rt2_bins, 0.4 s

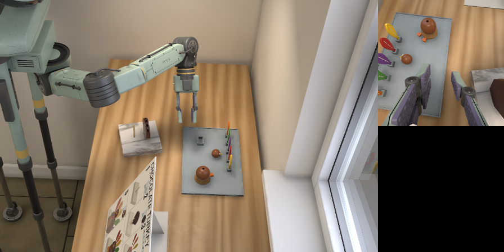R 705 -120 133, 7 -56 -82, -99 -13 0, 34. Base. Camera 669 -1458 1377, 2 72 -69, 100 1 5

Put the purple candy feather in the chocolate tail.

0 200 120 127 127 129 114 182 128 128 128
